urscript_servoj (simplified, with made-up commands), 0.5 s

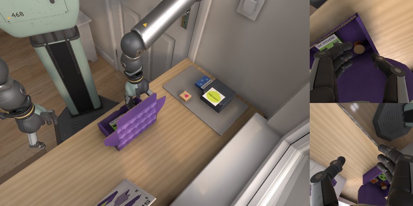R joints 105 26 -113 116 -70 6 19, 445 -95 952, -1 0 -100, -94 35 1, 72, tips 0 -46 145, 23 44 147, 0 44 147, -23 44 147. L joints 98 54 -119 130 -71 -20 60, 408 270 888, 14 7 -99, 23 97 10, 40, tips 0 30 145, 23 -28 146, 0 -28 147, -23 -28 146. Torso joints 767. Base. Camera 861 110 1608, -50 25 -83, 38 92 5
right: servoj([1.8411, 0.4504, -1.9674, 2.0203, -1.2140, 0.1088, 0.3229])
right: rq_move(108)
right: set_thumb([0.000, -0.046, 0.145])
right: set_index([0.023, 0.044, 0.147])
right: set_middle([0.000, 0.044, 0.147])
right: set_ring([-0.023, 0.044, 0.147])
left: servoj([1.7153, 0.9379, -2.0800, 2.2714, -1.2426, -0.3429, 1.0432])
left: rq_move(175)
left: set_thumb([0.000, 0.030, 0.145])
left: set_index([0.023, -0.028, 0.146])
left: set_middle([0.000, -0.028, 0.147])
left: set_ring([-0.023, -0.028, 0.146])
set_torso([0.767])
set_base([0.000, 0.000, 0.0000])

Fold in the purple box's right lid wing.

right: servoj([1.8410, 0.4469, -1.9669, 2.0180, -1.2150, 0.1101, 0.3244])
right: rq_move(107)
right: set_thumb([0.000, -0.047, 0.145])
right: set_index([0.023, 0.045, 0.147])
right: set_middle([0.000, 0.045, 0.147])
left: servoj([1.7150, 0.9417, -2.0806, 2.2709, -1.2405, -0.3438, 1.0382])
left: rq_move(174)
left: set_thumb([0.000, 0.030, 0.144])
set_base([0.018, -0.064, 0.2488])
